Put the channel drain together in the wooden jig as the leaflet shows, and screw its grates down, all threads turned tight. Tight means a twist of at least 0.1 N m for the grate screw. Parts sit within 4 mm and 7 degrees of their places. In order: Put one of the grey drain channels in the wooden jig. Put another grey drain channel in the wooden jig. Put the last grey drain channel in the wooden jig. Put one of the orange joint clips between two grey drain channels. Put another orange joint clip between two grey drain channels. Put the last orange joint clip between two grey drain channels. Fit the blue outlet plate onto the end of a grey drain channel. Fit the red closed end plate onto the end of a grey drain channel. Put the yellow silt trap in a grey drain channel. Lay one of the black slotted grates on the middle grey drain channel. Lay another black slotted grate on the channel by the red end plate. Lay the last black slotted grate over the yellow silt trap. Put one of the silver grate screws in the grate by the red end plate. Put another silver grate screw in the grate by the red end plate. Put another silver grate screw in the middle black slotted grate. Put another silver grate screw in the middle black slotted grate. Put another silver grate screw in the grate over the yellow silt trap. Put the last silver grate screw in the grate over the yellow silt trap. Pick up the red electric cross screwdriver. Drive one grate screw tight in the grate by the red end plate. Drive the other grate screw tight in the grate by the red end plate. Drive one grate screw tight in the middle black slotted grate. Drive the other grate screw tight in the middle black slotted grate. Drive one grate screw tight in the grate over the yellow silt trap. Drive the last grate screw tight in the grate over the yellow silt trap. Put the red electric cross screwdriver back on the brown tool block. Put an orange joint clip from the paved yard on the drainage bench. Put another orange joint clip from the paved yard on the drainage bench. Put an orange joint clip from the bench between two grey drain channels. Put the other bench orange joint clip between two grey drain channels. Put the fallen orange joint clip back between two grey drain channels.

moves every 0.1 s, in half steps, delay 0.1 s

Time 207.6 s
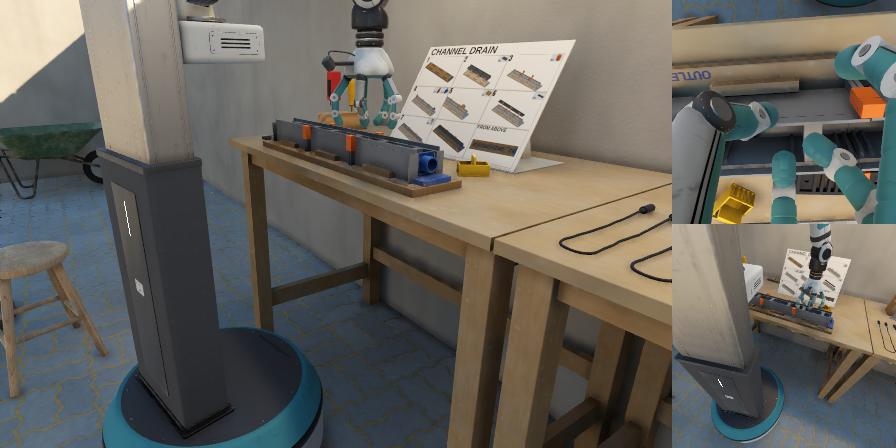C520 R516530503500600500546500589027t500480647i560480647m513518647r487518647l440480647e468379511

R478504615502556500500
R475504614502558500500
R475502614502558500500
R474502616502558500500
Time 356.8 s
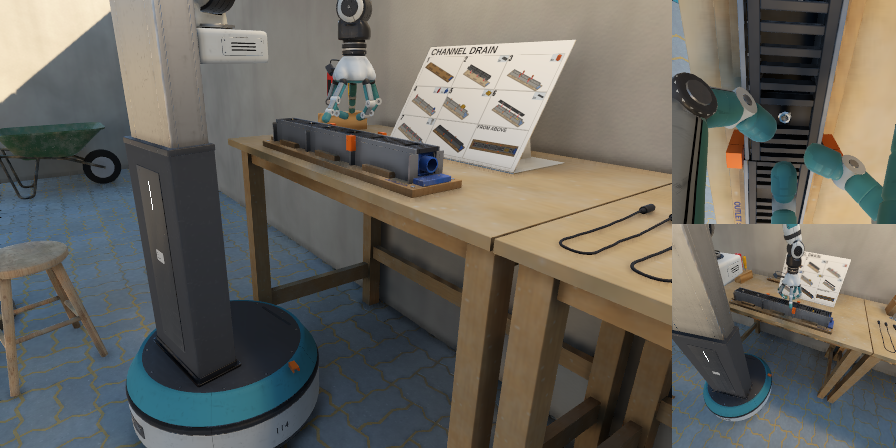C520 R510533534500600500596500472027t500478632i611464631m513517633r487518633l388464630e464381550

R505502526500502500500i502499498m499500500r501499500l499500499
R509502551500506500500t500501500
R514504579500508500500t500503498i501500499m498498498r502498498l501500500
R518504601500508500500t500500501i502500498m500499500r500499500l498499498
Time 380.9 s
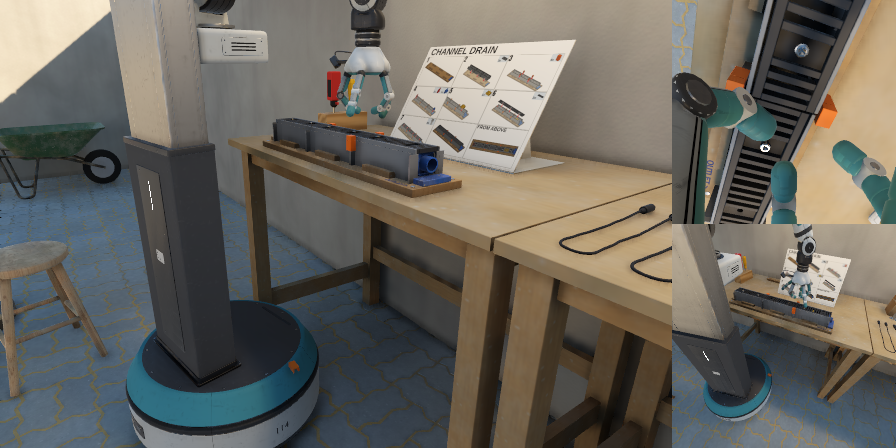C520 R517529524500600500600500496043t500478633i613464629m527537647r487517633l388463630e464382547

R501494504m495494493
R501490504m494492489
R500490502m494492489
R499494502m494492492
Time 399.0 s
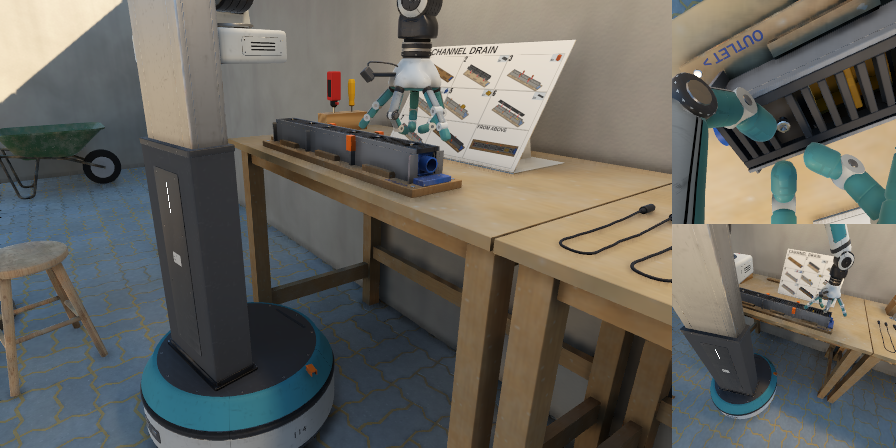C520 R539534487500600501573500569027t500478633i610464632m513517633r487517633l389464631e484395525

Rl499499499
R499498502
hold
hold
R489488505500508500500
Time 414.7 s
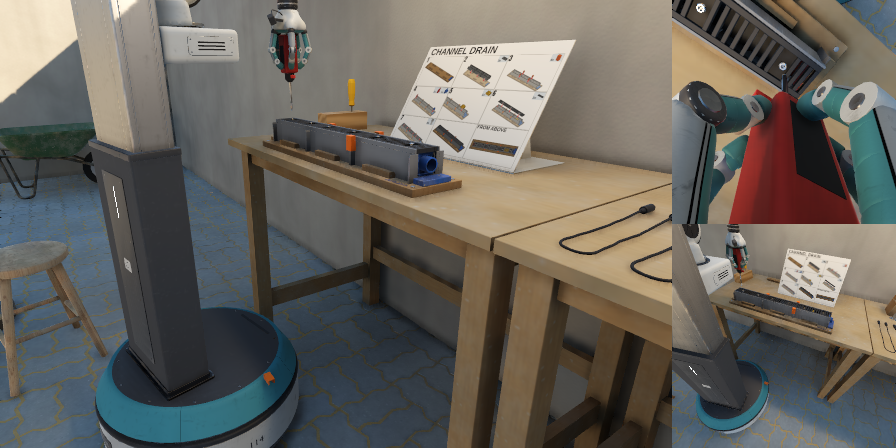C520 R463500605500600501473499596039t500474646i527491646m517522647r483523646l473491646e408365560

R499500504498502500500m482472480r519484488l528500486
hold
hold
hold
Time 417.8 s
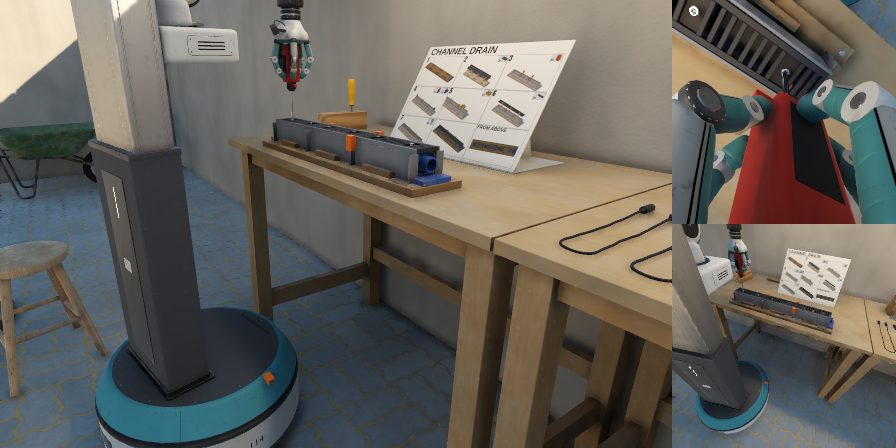C520 R464507606498600499475501597039t500474646i527491646m517522646r483523646l473491646e415367566

R496512501
hold
R498514500
hold
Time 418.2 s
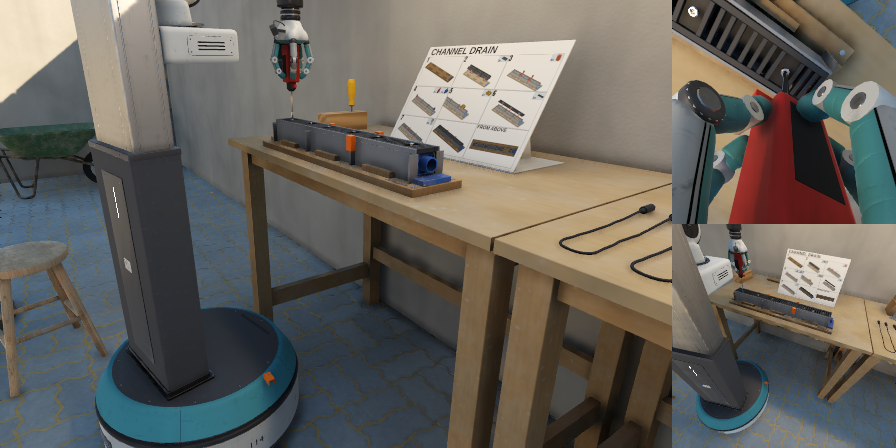C520 R464508606499600499476501597039t500474646i527491646m517522646r483523646l473491646e415367566

R498512500500502500500
hold
R497512503
R499512502498502500500
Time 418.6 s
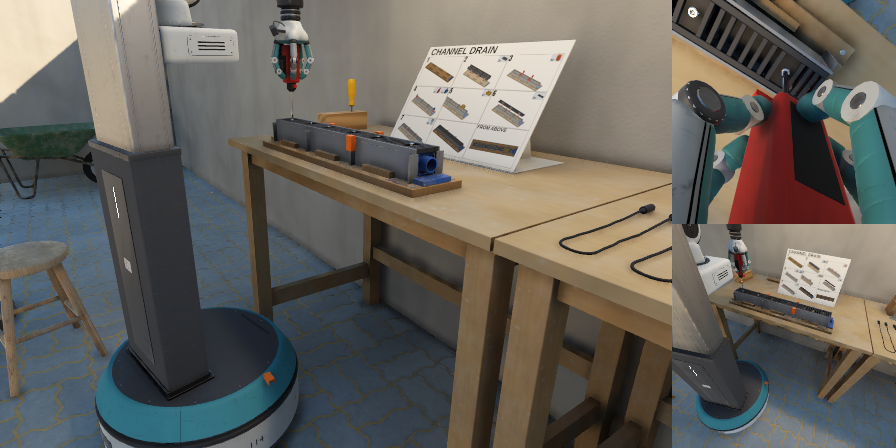C520 R464508605499600499477500597039t500474646i527491646m517522646r483523646l473491646e415367566

R499512502
hold
R496514501t501521489r520486489
R496514501500502500500
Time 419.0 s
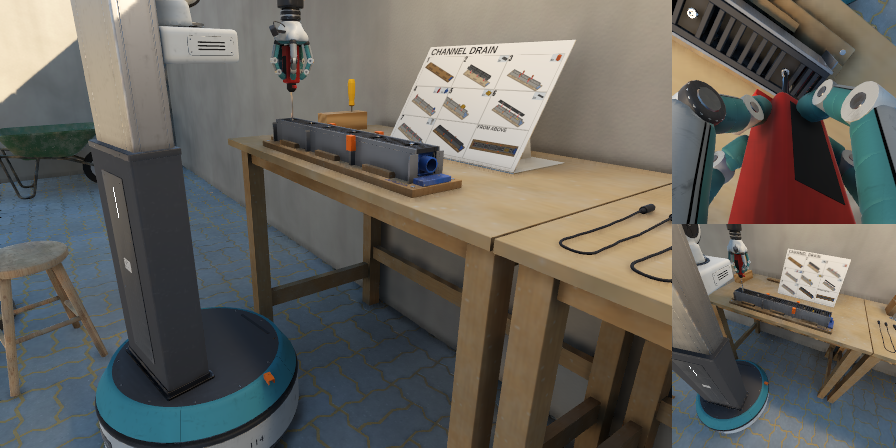C520 R464508606498600499477501597039t500474646i527491646m517522646r483523646l473491646e415367567

Ri471510484m481474482r517477484l529509483
hold
hold
hold
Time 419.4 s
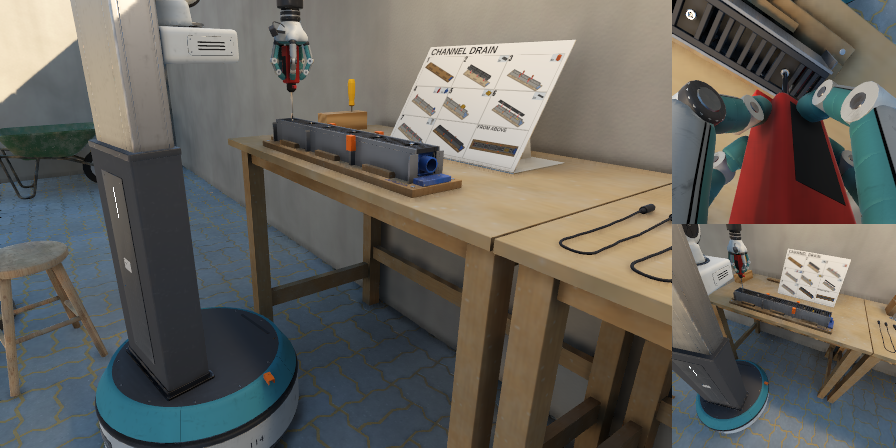C520 R463508606498600499478501598039t500474646i527491646m516523646r482523645l473492646e415367567

R499512502500502500500
hold
hold
R499512502
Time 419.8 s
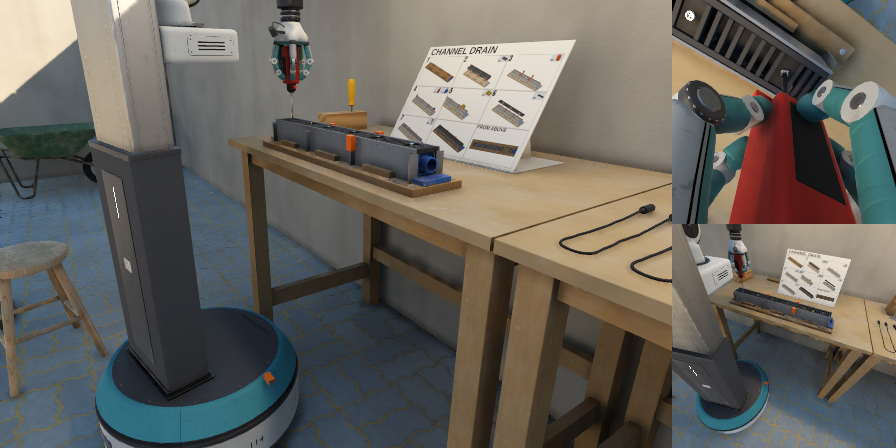C520 R463508606498600499479501598039t500474646i527491646m516523646r483523645l473492646e415367567

R499514502500502500500i471510482m481474481l529506483
Ri471512483l529504484
Rm477476481r513477485l529501484
R499500504500500500500i471516482m474478481r510477487l528498485
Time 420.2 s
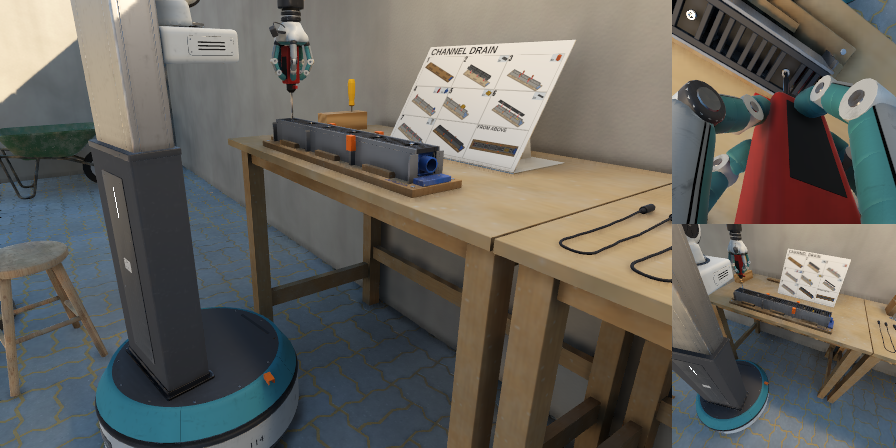C520 R464509606498600499478501598039t500474646i527488646m521520646r488524645l473496645e416367567

Ri471518482m471479481r508478488l528496486
Rr508478488l528495486
Ri471519481l528494485
Rm471479480r508479488l529493485
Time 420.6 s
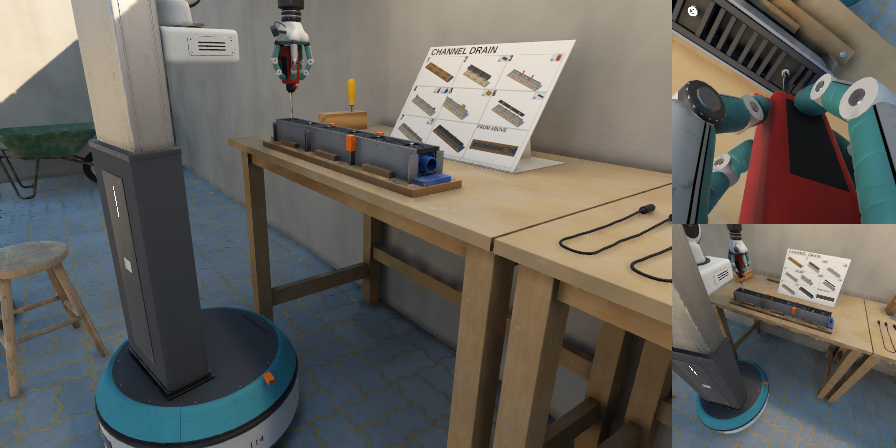C520 R464508606498600498476501597038t500474646i528487646m522520646r488522644l474496645e415367567

hold
R499498502500500500500i471520480m470480480l530492484
R501498504500494500500t501522488l530491484
R501496504502492500500
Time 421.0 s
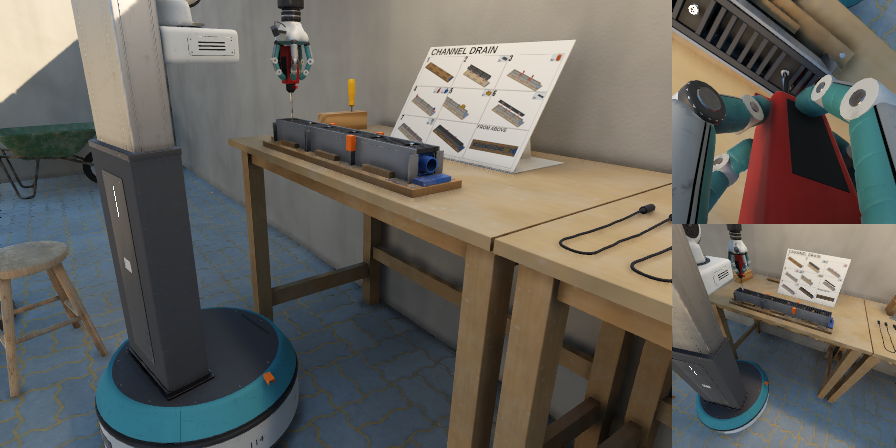C520 R464508606498600498472501596037t500474646i528489646m520521647r486521644l474494645e415367567

R501496504502490500500
R501496504500488500500t501522488i471519480m471478479r511482488l531491483
R501496504500486500500
R501494504502486500500t501522489i470517480m474477480r515483489
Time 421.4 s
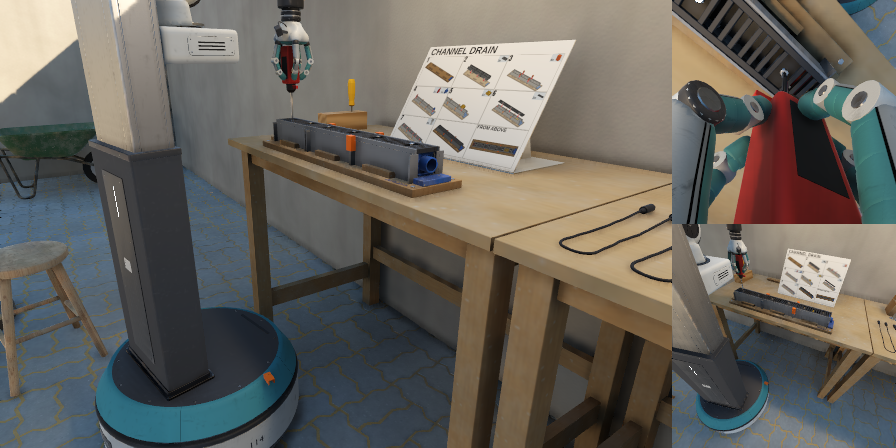C520 R464508606498600498460501592037t500474646i528492646m516523647r482519644l473491646e415367567

R501494504500486500500t501522488m476476480r517484488l532494483
R501494504500488500500
R501494504500488500500t501521488i471513480m479474480r520486487l532497483
R500494502500490500500i470512481r522487488l531499483
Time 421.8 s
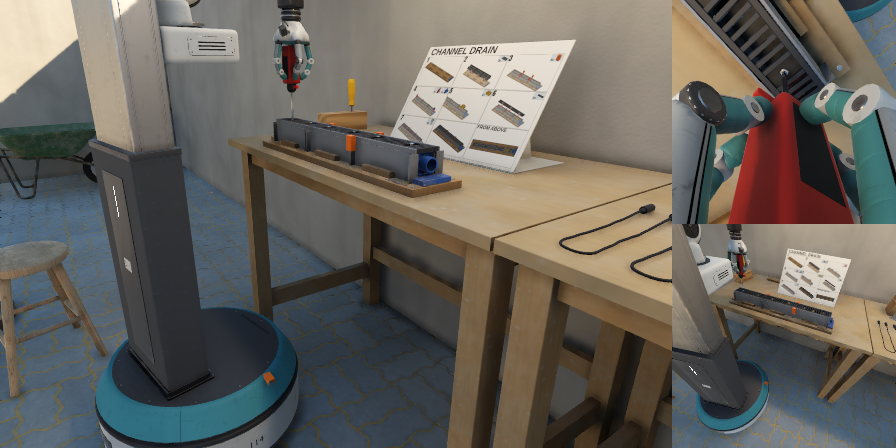C520 R464508606498600499449500586038t500474646i527494646m513525646r479517645l473489646e415367566

R500492502500494500500t501521488i470510480m481473480r523488488
R500494502500498500500r524489488l531501483
R499500502i470508481m483472480r526490488
Ri469507481m483471480l530502484
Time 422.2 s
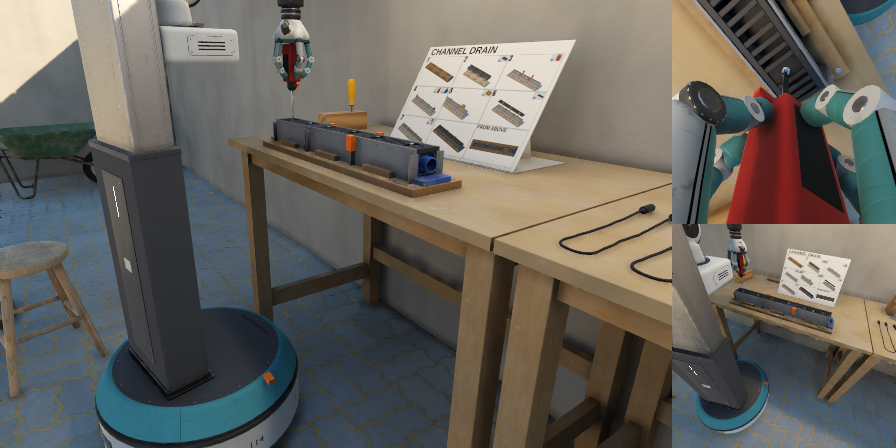C520 R464507606498600499446500584038t500475645i526495645m512525646r478518645l473489646e414367566

Rm483471480r527491488
Ri470506482r527491487l530503484
hold
R499500502m483471479r527492487
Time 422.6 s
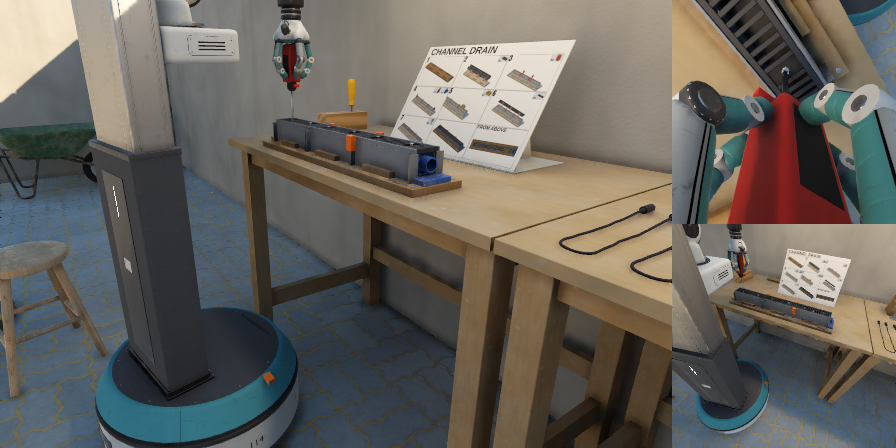C520 R464507606498600499447500585038t500475645i526493646m514524646r480519645l473490646e414367566

hold
Ri470506481m483472480r528492487l529502484
hold
hold
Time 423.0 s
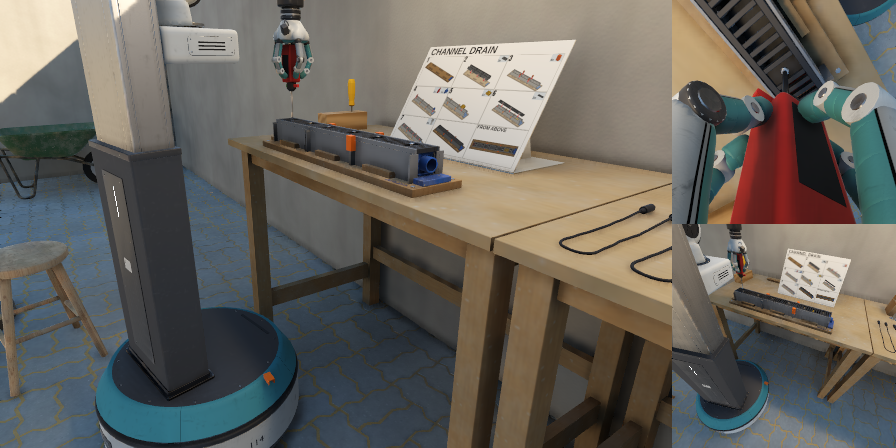C520 R464507606498600499447500585038t500475645i527492646m516523647r482520645l473492646e414367566

R499494504
R499490504i469508481r525491488l528499485
R499484502
R500478502
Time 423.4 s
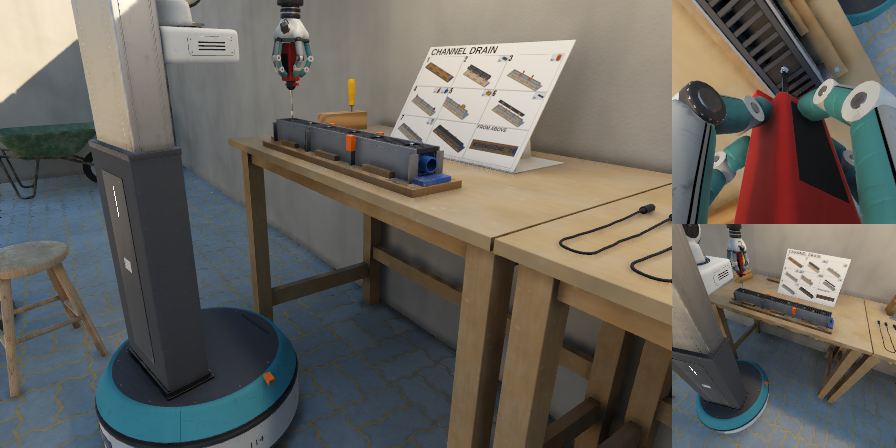C520 R463506606498600499447500585038t500475645i527491646m517523647r483521645l473492646e414367565

R502468501r525492488l528498486
R505460497500502500500
R515454478500510500500
R528456456498518500500
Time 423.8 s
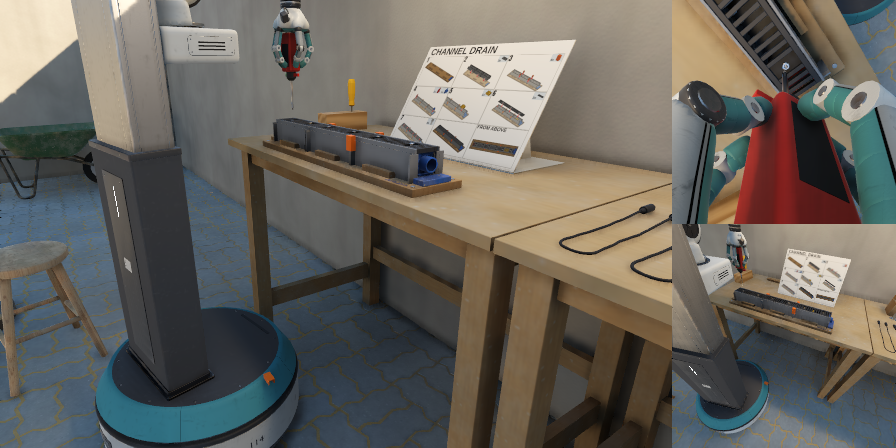C520 R465497603498600499449500586038t500475645i527491646m517523647r483521645l473492646e407365559

R542476438498526500500
R550502427498532499500
R549522432498530499500
R541532442500522498500
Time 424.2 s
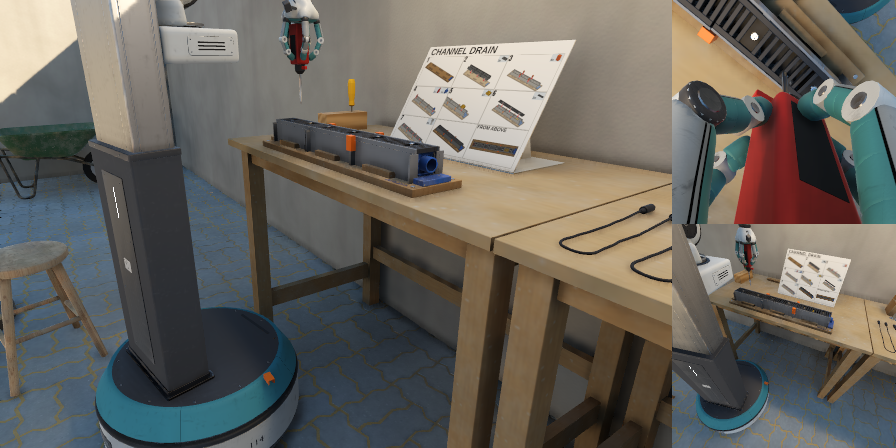C520 R475496587498600499469500595038t500475645i527491646m517523647r483521645l473492646e408365557

R530530457500514498500l528497486
R520520472498510500500
R510510489
hold
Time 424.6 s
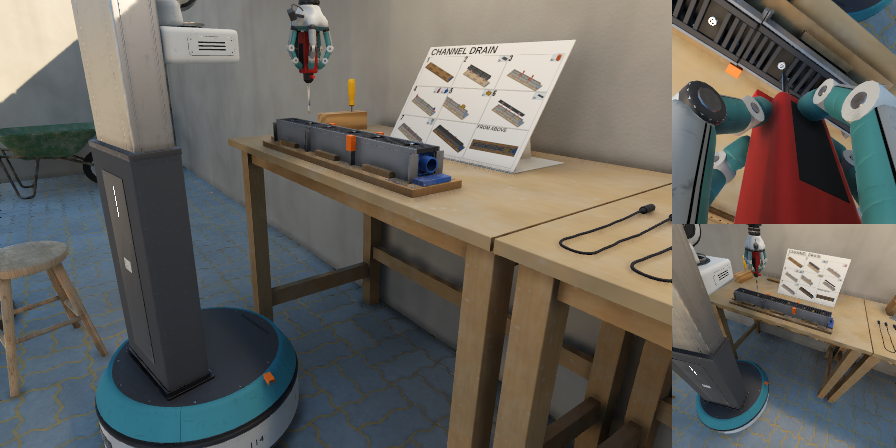C520 R480501580498600499477500597038t500475645i527491646m517523647r483521645l473492646e413366558

hold
R499498504500500498500
hold
R501500504i468508480m480472479r525493488l528496486
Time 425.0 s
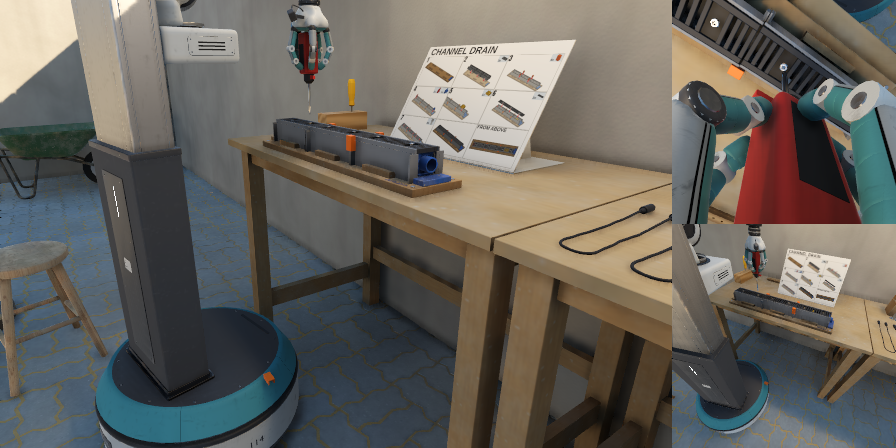C520 R479501580499600499477501597038t500475645i527491646m517523647r483521645l473492646e413366558

R503504503
R504510501502500501500
R504516501
R500518502
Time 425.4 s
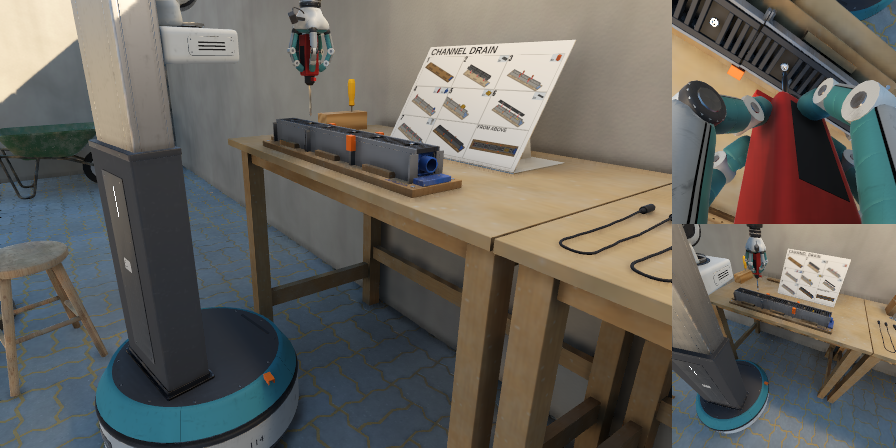C520 R480503580498600500477499597038t500474645i528491646m518523647r484521645l473492646e415366559

R499516504t500521489r524493489l528495486
R499512504
R499508502
R500504502
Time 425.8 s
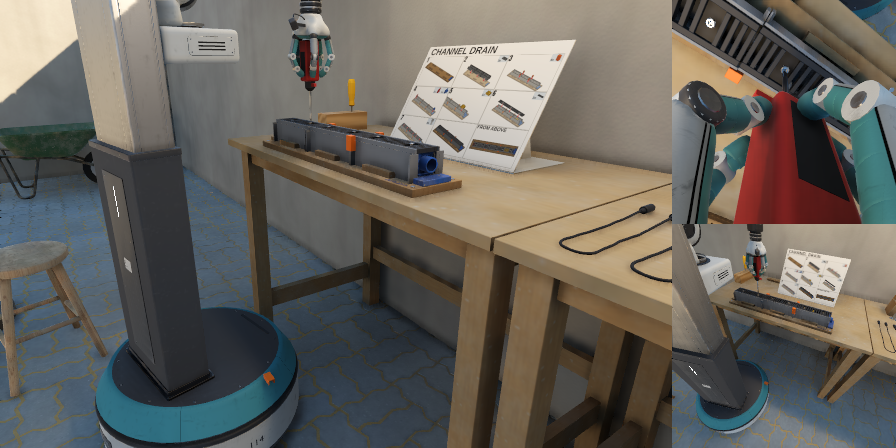C520 R480506580498600500477499597038t500474646i528490646m518523647r484521645l473492646e418367560

R501502504
Rt500522488i468509480m479473479l528494486
hold
hold
hold
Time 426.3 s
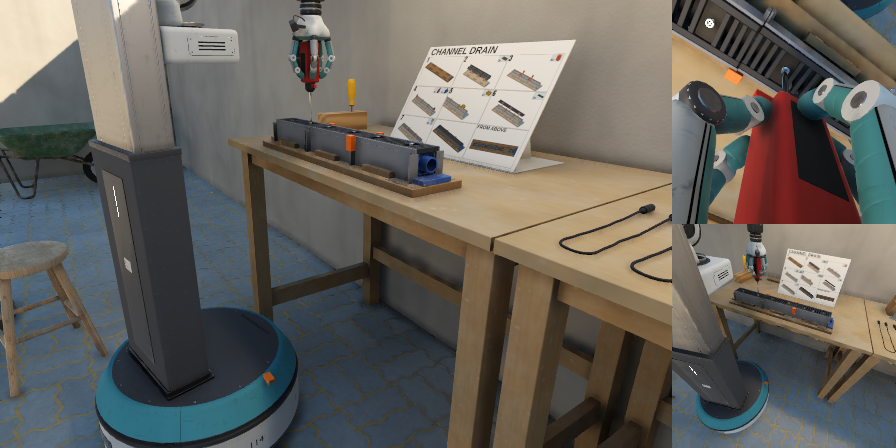C520 R480507580498600500477499597038t500474646i528491646m518523647r484521645l473492646e418367560

hold
R499504502r523494490l527493487
R499510502
R501512504500502500500
R499514504
R499514502t500521489
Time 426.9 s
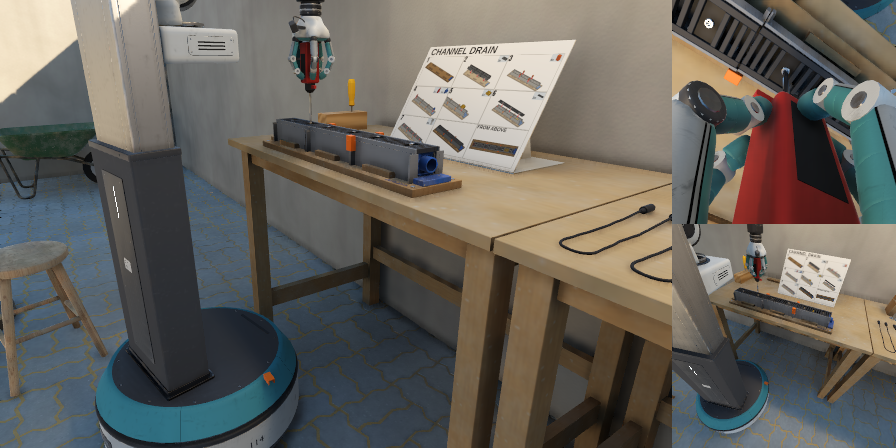C520 R480507580498600501478499597038t500474646i527491646m517523646r484521645l473491646e419367560

hold
R499512502500502500500
hold
hold
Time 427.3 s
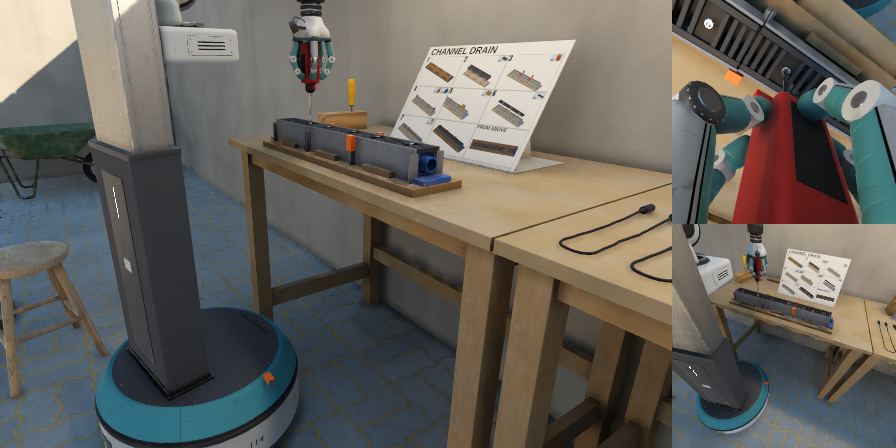C520 R480507580498600501478499598038t500474646i527491646m517522646r484521645l473491646e419367560

R497512503
hold
R499512502500502500500
R499512502
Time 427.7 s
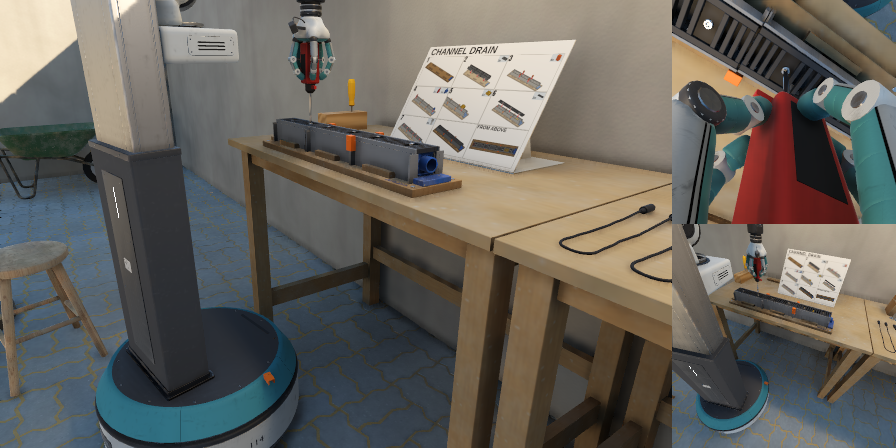C520 R480508580498600501479499598038t500474646i527491646m517522646r484521645l473491646e420367560

hold
hold
R497512503500502500500
hold
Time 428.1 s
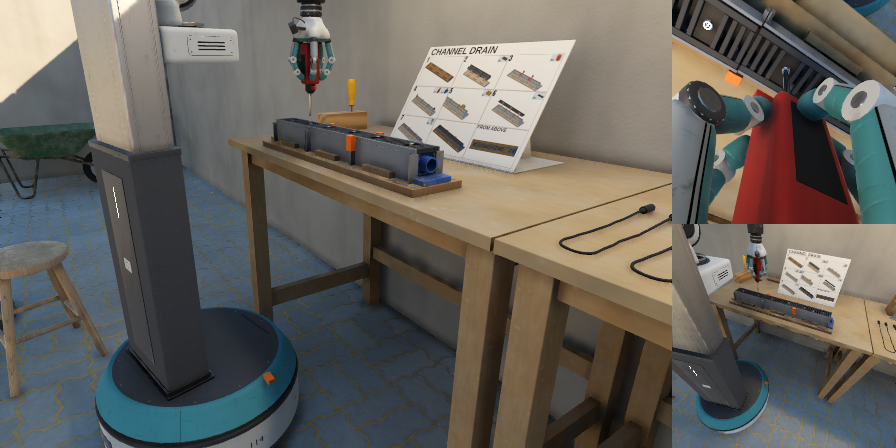C520 R480508580498600501480499598038t500474646i527490646m517522646r484521645l473491646e420367560

hold
R499512502
hold
R497512503500502500500
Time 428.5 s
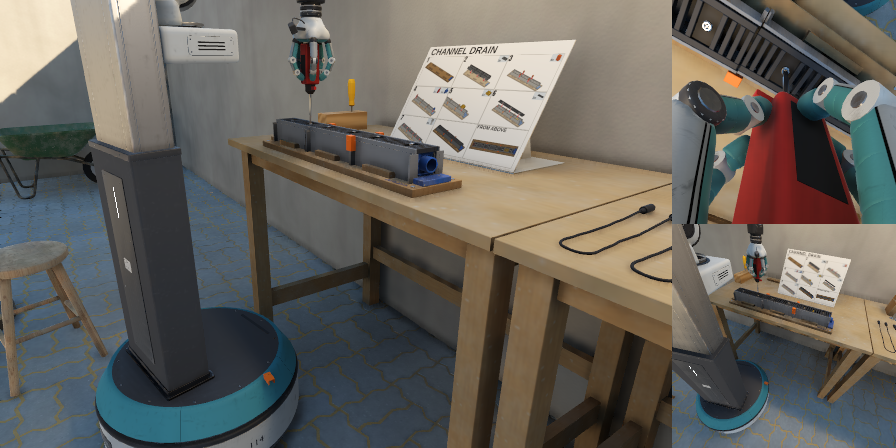C520 R480508580498600501480499598038t500474646i527490646m517522646r484521645l473491646e420367560

R497512503
hold
R499512502t501521489i468510479r522495491
R499512502500502500500
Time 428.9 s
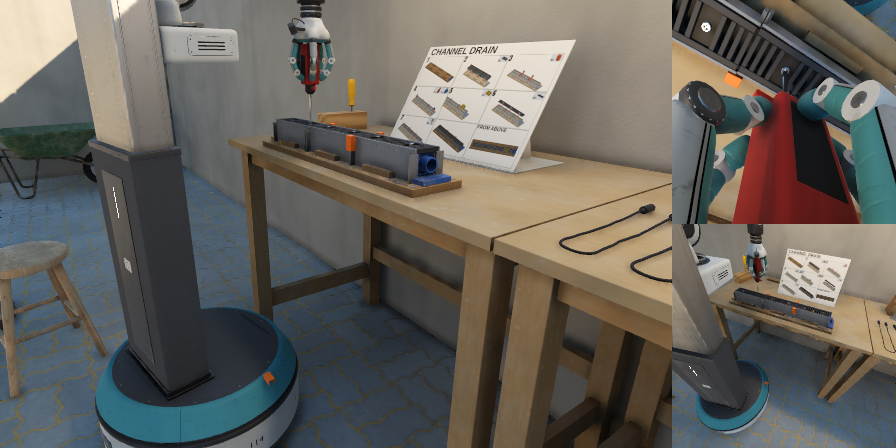C520 R480508580498600501481499598038t500474646i527490646m517522646r484521645l473491646e420367560

R499514502
hold
R497512503500502500500
hold
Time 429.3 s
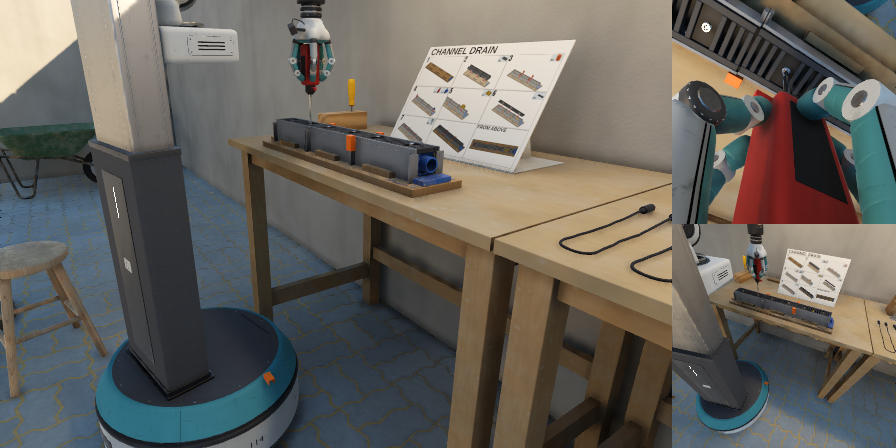C520 R480509580498600501481499598038t500474646i528490645m518522646r484521645l473492646e420367560

hold
Rt501521489m476474479r519493492l527492487
R499500504500500500500
Rt501521489i468515480m472477479r513491493l526490488
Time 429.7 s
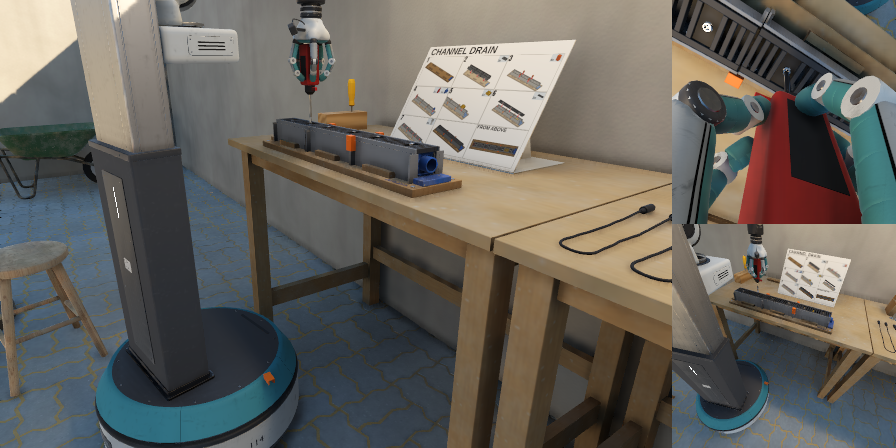C520 R480509580498600501481499598038t500474646i528486646m524520646r490523644l475492645e420367560

Rt501521489i468517479m470477479r510489493l525491488
R499500502t502519489i468518479m468477478r509485491l510502495
Rt502519489i468518479r509483490l502508499
R499500504t502519490r508482490l501509500
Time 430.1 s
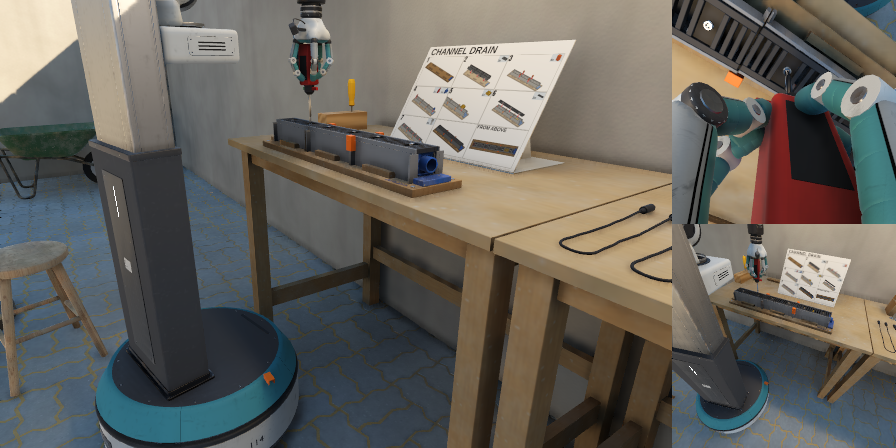C520 R481508580498600501479499598039t500476645i528487646m526520647r492525645l488483641e420367560

R499498504500502500500t503518490i468518479r508481490l501509500
R499498504500496500500t503518489i468518478m468476477l501510499
R499496504500492500500t503518490i468518478r508480489l501511499
R501496504500488500500t503518490i468518478r509479488l500512499
R501496504500486500500t503517490l499514499
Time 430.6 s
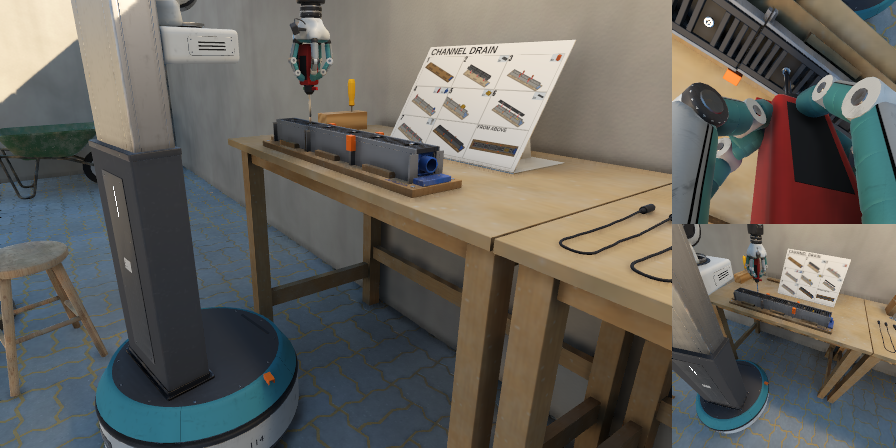C520 R480508580498600501472498596039t500477645i528489646m523522647r489525645l487484641e420367560

R501494504500486498500t503517491m471473477r512479487l499516500
R501494504500486498500t503516491i468516477m473472476r514478486l498517499
R501494504500486500500t503516491i467515476m474470476r516478485l498519499
R500494502498486500500t503515491m476469476l497521498
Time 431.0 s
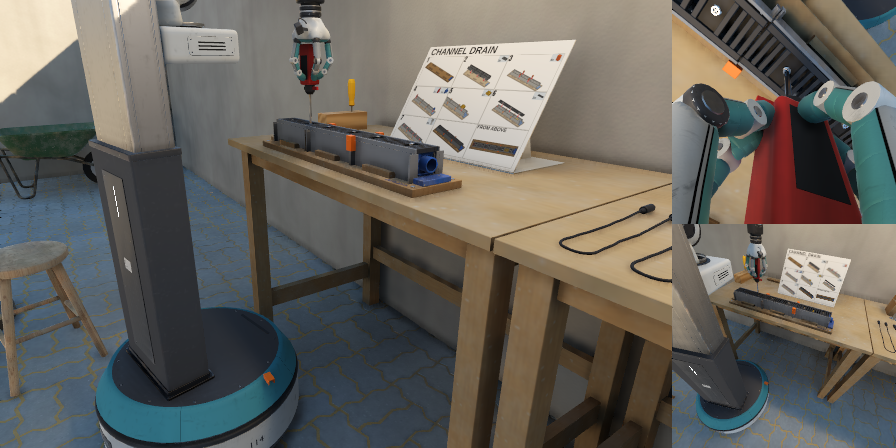C520 R480508580499600501460498592039t500478645i527493645m519526647r484524646l486484642e419367560

R500494502498486500500t503515491i468512477r519478484l497523498
R500494502500486500500t503514492m479467476r521478483l498524497
R499498502500490500500t503514493i469509479m480466476l498525497
R499500504498494500500t503513493m481466476r523478483l498526497
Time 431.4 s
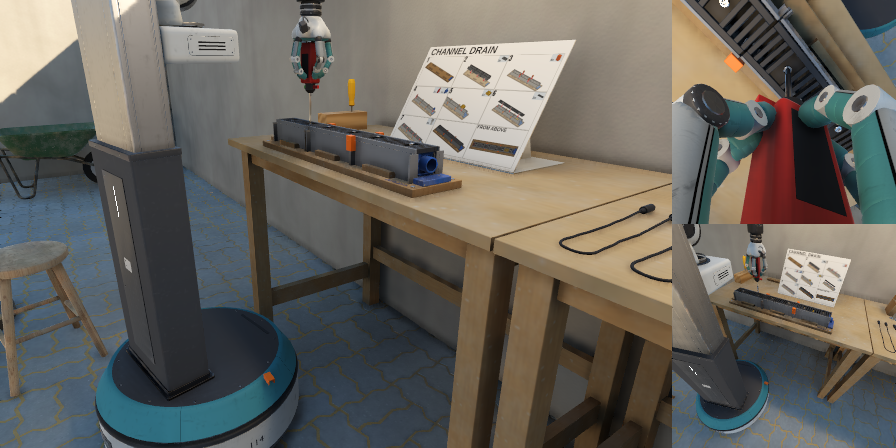C520 R481507580499600501450498587040t500478644i525495644m517527647r482524647l485484642e419367560

Rt503513493i470509480m481465476r523477482l499526496
Rt503513493
Rt503513493r522477482l499526496
R500498502t503513493i470509480l499527496
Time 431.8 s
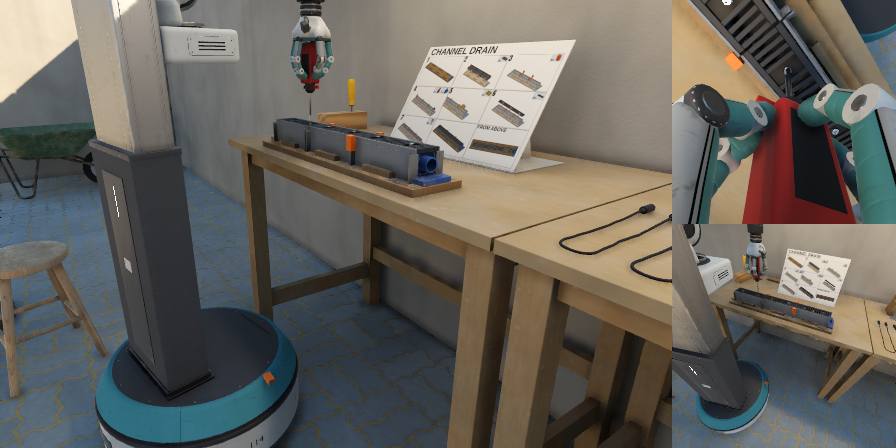C520 R480507580498600500449499586040t500478645i526494645m518526647r483525646l485485642e419367560

R500494502t502513493m480465475
R499490504t502512493
R499484504t502512493m480465475l499527495
R500480502t502512493m480465475
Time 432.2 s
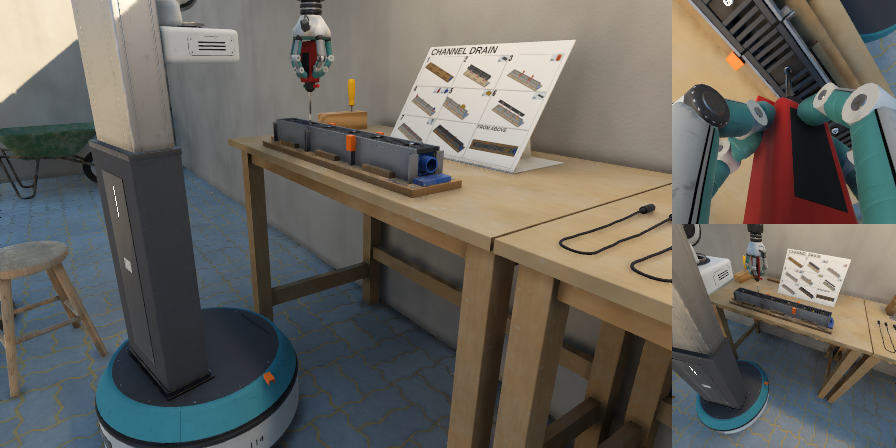C520 R480506580498600500449499586040t500478645i526493645m519526647r484525646l485485642e417367559

R504466499500502500500t502512493m480465475
R507454494500506502500t502512494
R522454472500516502500t502512494
R537466449500526500500t502512494i470511480
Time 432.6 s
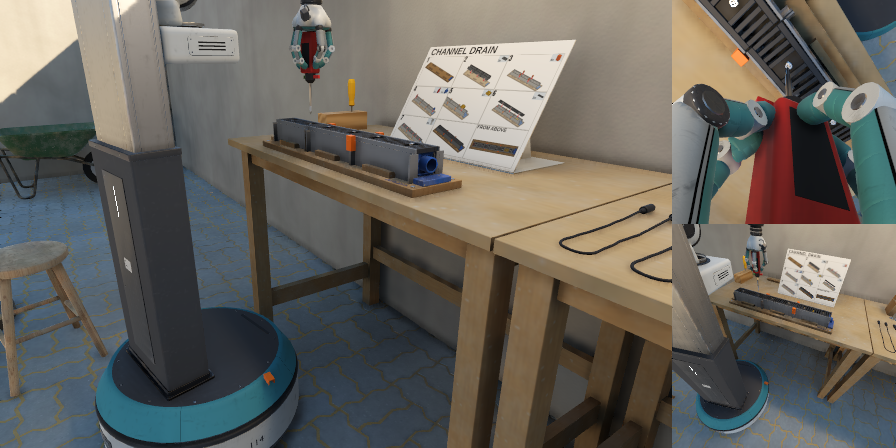C520 R482498578498600501452498588040t500478645i526493645m520525647r485526646l485486642e411366557

R547494434498532500500t502512494
R548522430498534500500t502512494
R539530444498526500500t502512494r520476482
R526524464498516500500t502512494
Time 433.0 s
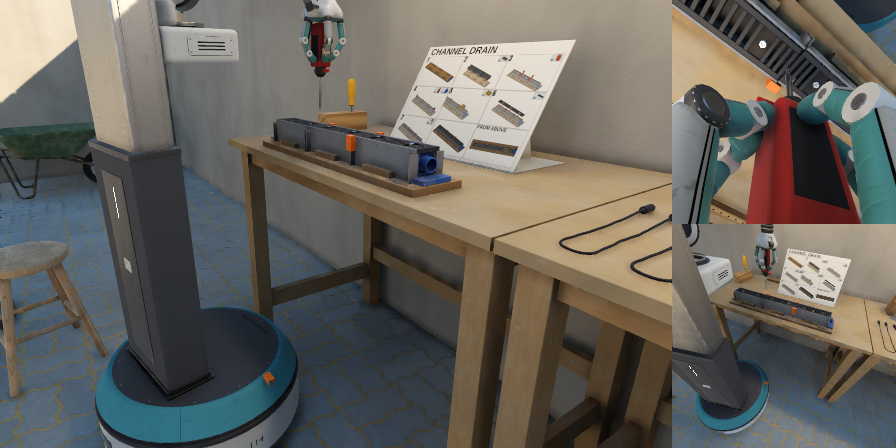C520 R491498563498600501474498597040t500478645i526492645m520525647r485526646l485486642e419367555

R513512484t502511494
R503504497500502498500t502511494i470512480
Rt502511494r520475481
Rt502511494
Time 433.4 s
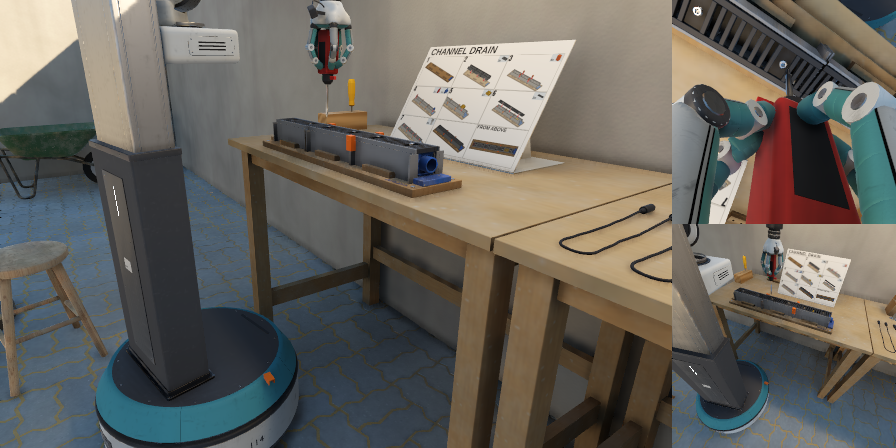C520 R494501559498600501479498598040t500478645i526492645m521525647r486526646l485486642e422368555

Rt502511494
Rt502511494
R499498504t502511494i471512480
Rt502511494
R501498504t502511494i471513480m479466475
R501498504t502511494
Rt502511494l498526496
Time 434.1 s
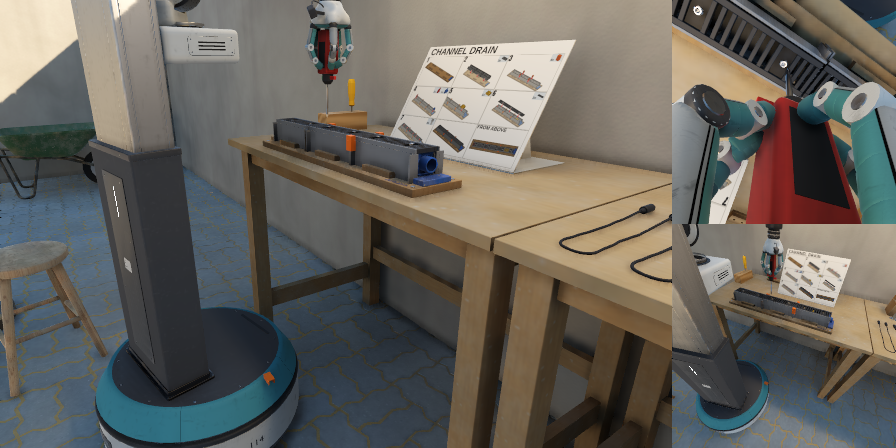C520 R494501559498600501479498598040t500478645i526493645m521525647r486526646l485486642e422368555

Rt502511494
R500502500502500500500t502511494
R501506496505500497500t502511494r520474480
R502512493507500494500t502511494
R501518498t502511494
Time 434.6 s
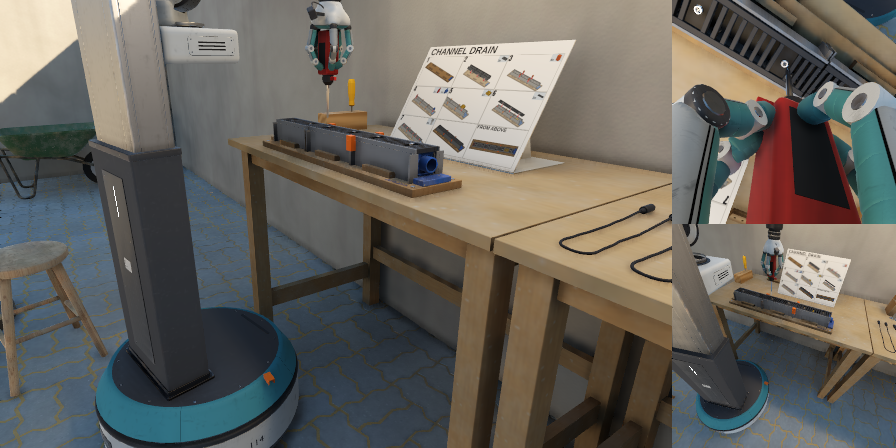C520 R494502558500600504479496598040t500478645i526493645m521525647r486526646l485486642e422368554

R500518502t502511494
R501514504t502510494
R499510502t502510494
R499506502t502510495
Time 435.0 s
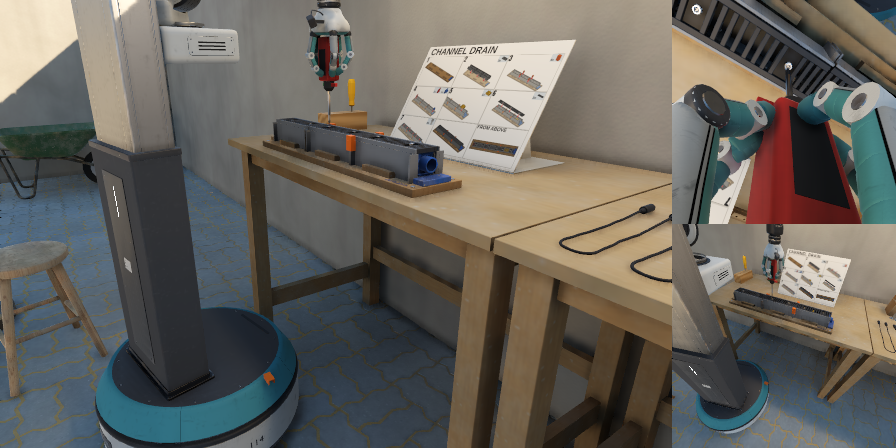C520 R495505558501600505479495598040t500478645i526493645m521525647r486526646l485486642e424368554

Rt502510495
R501500504t502510495
Rt502511495
Rt502511495i471514481
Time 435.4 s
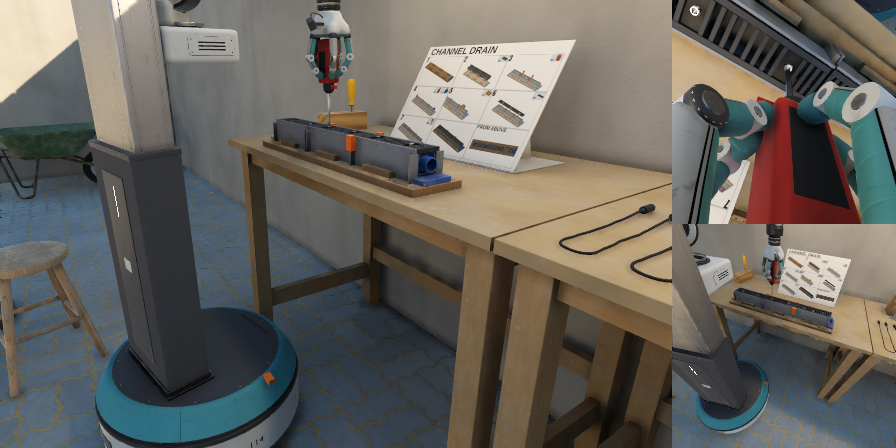C520 R494507558501600505479496598040t500478645i526493645m521525647r486526646l485486642e425368554

Rt502510495
R499502502t502510495
R499506504t502510494r520474479
R499510504500502500500t502510494
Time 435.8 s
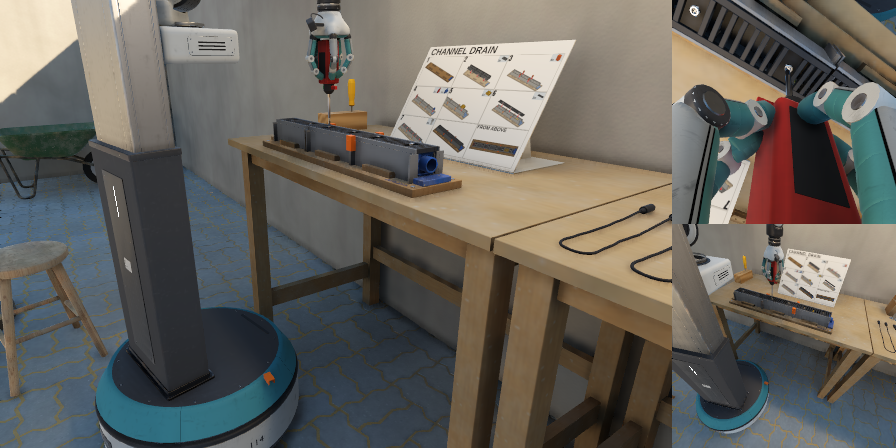C520 R494507558501600505479496598040t500478645i526493645m521525647r486526646l485486642e426369554

R501512504t502510494
Rt502510495r520475481
R499512504t502510495i471514481m479466476
R499512504500502500500t502510495
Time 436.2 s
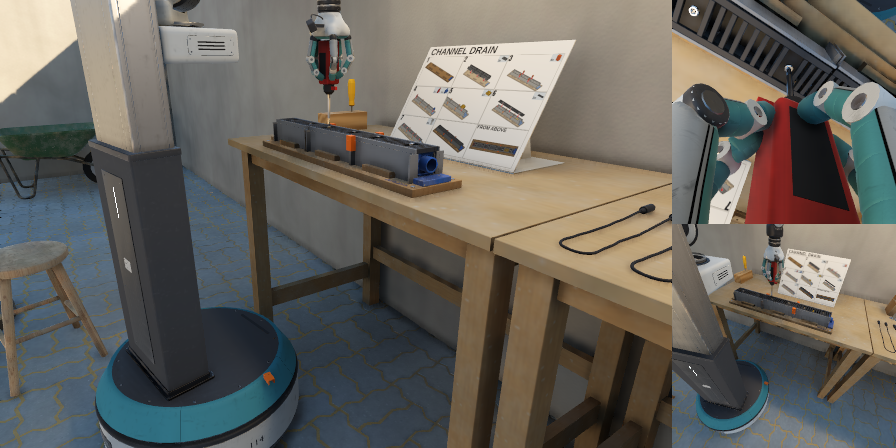C520 R495507558501600505479495598040t500478644i526492645m521525647r486526646l485486642e426369554

Rt502510495
Rt502510495
R497512503500502500500t502510495r520475480l498525496
Rt502510495
